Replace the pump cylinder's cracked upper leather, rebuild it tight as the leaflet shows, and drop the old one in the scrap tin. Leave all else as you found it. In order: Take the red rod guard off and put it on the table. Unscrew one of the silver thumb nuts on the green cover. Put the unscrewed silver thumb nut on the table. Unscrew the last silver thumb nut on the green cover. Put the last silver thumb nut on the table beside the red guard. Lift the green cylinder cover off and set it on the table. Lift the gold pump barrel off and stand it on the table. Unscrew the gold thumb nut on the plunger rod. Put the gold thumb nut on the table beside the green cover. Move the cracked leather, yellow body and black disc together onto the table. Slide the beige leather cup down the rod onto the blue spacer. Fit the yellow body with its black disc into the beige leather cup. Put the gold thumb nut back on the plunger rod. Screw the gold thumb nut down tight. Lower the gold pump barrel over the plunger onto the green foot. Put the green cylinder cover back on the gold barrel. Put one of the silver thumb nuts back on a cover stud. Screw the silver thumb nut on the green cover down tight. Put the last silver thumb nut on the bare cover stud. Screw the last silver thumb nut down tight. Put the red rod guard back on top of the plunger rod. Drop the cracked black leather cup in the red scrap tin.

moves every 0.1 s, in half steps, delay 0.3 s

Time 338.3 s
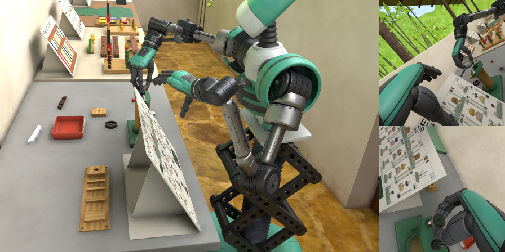C527 R469623557501600500445500416024t515525624i524564626m506563625r490543556l478542551e504594657 L496605496460580546553560440096t515512623i521394624m504394625r487393622l472396602e564654468

R500524500
R500520500
R500518500
R500518500
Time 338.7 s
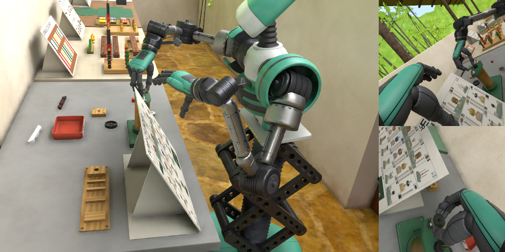C527 R468627556503600499445501416024t515525624i524564626m506563625r490543556l478542551e503596657 L496605496460580546553560440096t515512623i521394624m504394625r487393622l472396602e564654468

R501512501
hold
hold
R501502501501544501500
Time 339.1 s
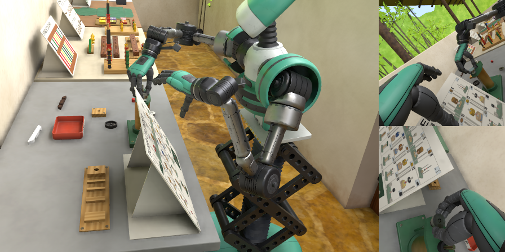C527 R468631556503600499445501416024t515525624i524564626m506563625r490543556l478542551e504597658 L496605496460580546553560440096t515512623i521394624m504394625r487393622l472396602e564654468

R503502503503588503500
R503502503503604503500e476472458
R501502501503606500500
R500502503503606500500
